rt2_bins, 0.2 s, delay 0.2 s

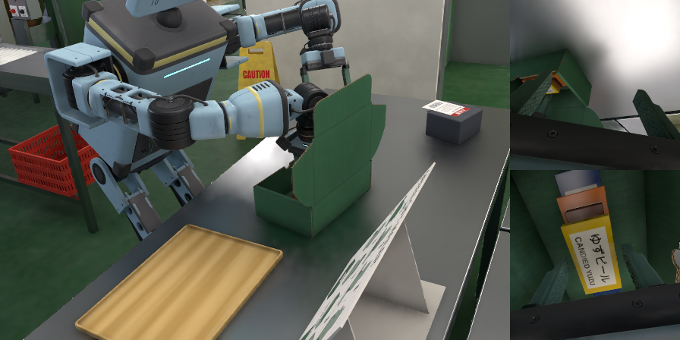R 581 -10 64, 0 0 -100, -100 2 0, 67. L 464 242 179, 35 -26 -90, 56 83 -3, 104. Base. Camera 1227 -916 710, -59 65 -48, 76 64 -8

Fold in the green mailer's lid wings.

0 110 113 157 132 130 119 72 144 119 132 123 131 133 19 128 128 128
